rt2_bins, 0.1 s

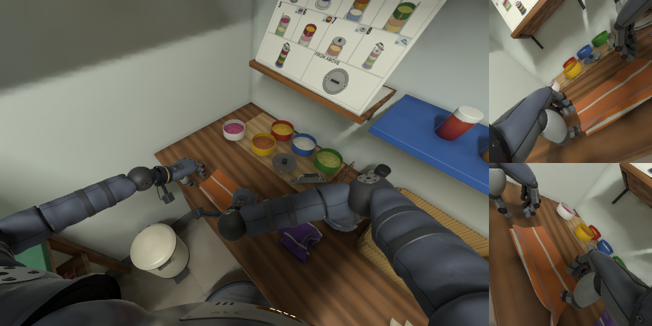R 412 66 69, 13 -2 -99, 99 -6 13, 34, tips 15 23 124, 21 71 125, 4 71 125, -12 72 121, -28 74 109. L 506 248 69, 24 -19 -95, -75 58 -30, 27, tips 15 -26 125, 21 -68 125, 4 -68 125, -13 -68 122, -28 -70 109. Base. Head 8 52. Camera 125 11 696, 61 9 -79, 14 -99 0

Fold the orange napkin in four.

0 133 130 129 127 131 140 151 128 128 128 128 128 128 128 128 128 128 128 128 128 128 128 127 131 131 130 131 130 172 128 128 128 128 128 128 128 128 128 128 128 128 128 128 128 128 128 128 128 128
